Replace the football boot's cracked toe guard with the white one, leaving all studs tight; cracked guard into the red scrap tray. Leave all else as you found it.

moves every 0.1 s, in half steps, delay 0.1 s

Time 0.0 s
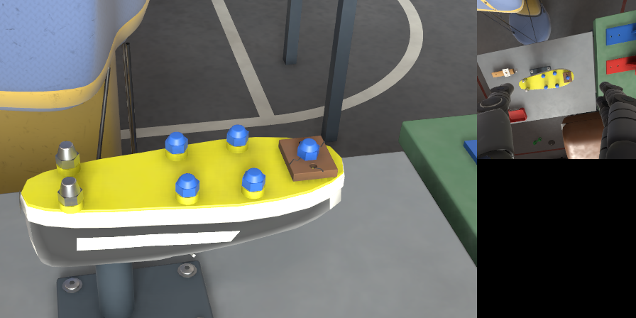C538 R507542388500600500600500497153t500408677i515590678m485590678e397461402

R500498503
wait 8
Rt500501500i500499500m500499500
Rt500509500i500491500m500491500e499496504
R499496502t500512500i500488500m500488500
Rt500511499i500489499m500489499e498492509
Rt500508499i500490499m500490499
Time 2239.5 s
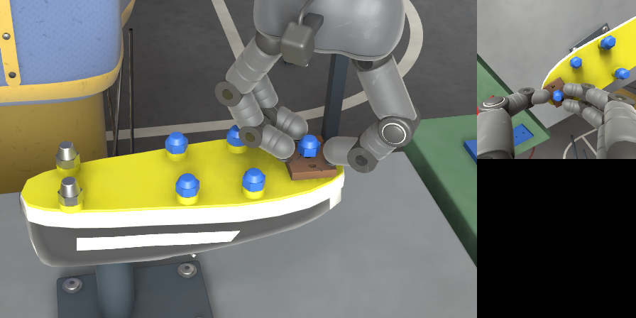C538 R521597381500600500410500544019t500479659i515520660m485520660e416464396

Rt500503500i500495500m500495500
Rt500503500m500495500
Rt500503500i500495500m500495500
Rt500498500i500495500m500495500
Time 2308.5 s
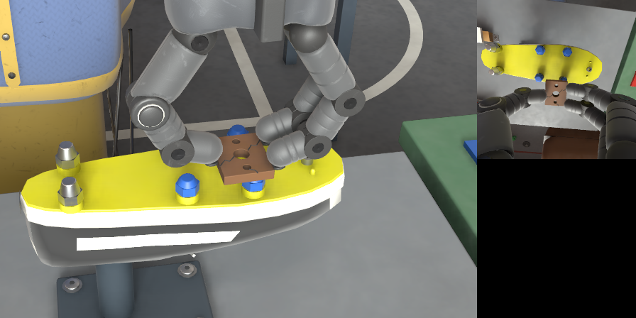C538 R502587363501600500597500525030t500472659i515524660m485524660e391476372

R426504429e438504481
R428506427e440506483
R429514428499502502500e444512481
R431520430e448514479
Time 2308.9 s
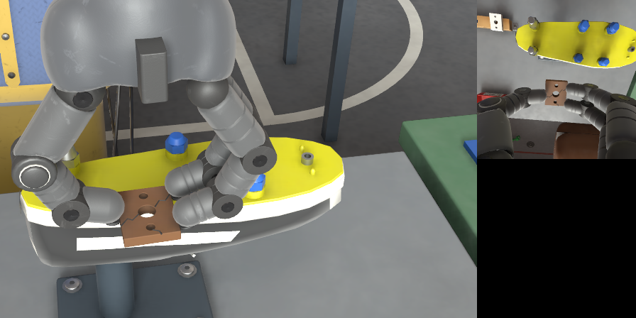C538 R487588349500600501597499524030t500472659i515524660m485524660e381476369

R431528430e451518479
R432532431e452522477
R432534431e453524478
R434534432497502500500e457522481
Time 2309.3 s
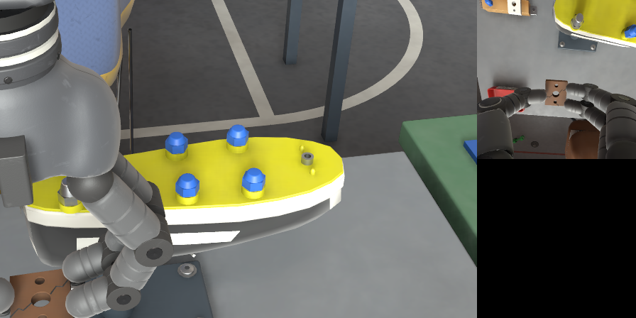C538 R472594333500600501597500524030t500472659i515524660m485524660e369480364

R432534431e457524481
R432534431e459526480
R433536434e464528481
R434536432499502502500e465528483
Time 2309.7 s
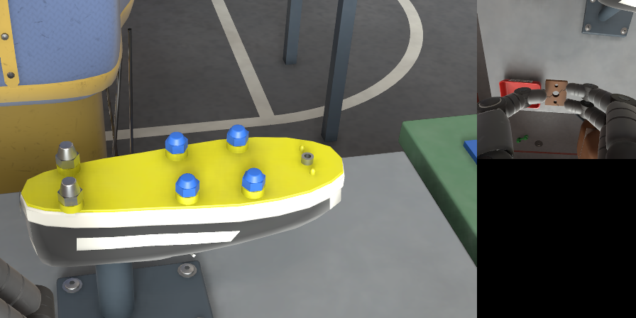C538 R455603316500600500597500523030t500472659i515524660m485524660e357485360

R432534431e467528484
R434534432e468528482
R436534436e472530483
R444534442e477530484
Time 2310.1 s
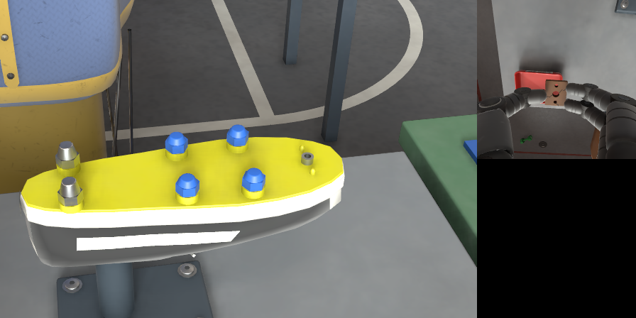C538 R441611301500600500598500522030t500472659i515524660m485524660e350491357

R460532460e486526486
R478526480e494520488
R493514492e499514492
R500504497e499510494
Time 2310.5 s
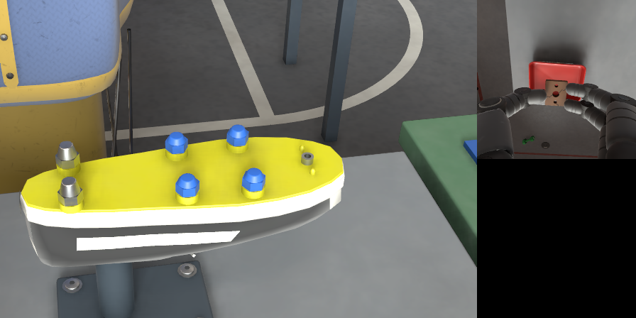C538 R433618294500600500598500522030t500472659i515524660m485524660e348494355

R502498501e501506496
Re502506497
R500496503500502500500
hold
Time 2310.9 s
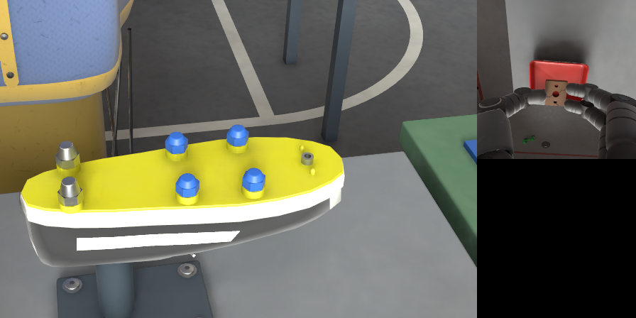C538 R432619293500600500598500522030t500472659i515524660m485524660e347495355

hold
R503498502
hold
hold
